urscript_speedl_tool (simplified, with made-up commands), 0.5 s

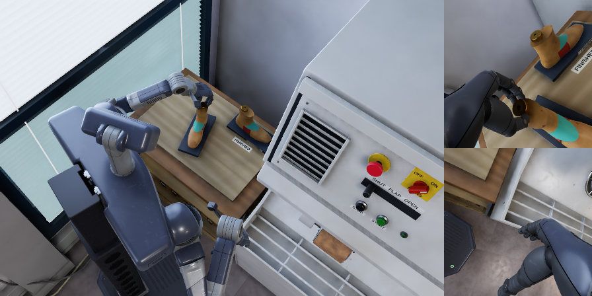R 93 1428 439, -34 91 -25, 73 42 53, 96, tips 15 -12 123, 21 106 124, 4 106 125, -13 107 122, -28 104 102. L 0 1495 1084, 0 100 0, -83 0 -56, 24, tips 16 -26 124, 24 -65 125, 6 -66 125, -10 -40 64, -21 -40 57. Base. Camera 1666, 5 86 50, 100 -6 0

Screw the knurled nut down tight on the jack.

right: speedl(in_tool([0.000, -0.001, 0.000, 0.00, 0.00, 0.00]), a=5)
right: rq_move(0)
right: set_thumb([0.000, 0.000, 0.000])
right: set_index([0.000, 0.000, 0.000])
right: set_middle([0.000, 0.000, 0.000])
right: set_ring([0.000, 0.000, 0.000])
right: set_little([0.000, 0.000, 0.000])
left: speedl(in_tool([0.000, 0.000, 0.001, -0.01, -0.01, 1.93]), a=5)
left: rq_move(231)
left: set_thumb([0.000, 0.000, 0.000])
left: set_index([0.000, 0.000, 0.000])
left: set_middle([0.000, 0.000, 0.000])
left: set_ring([0.000, 0.000, -0.009])
left: set_little([0.000, -0.003, -0.007])
set_base([0.000, 0.000, 0.000])
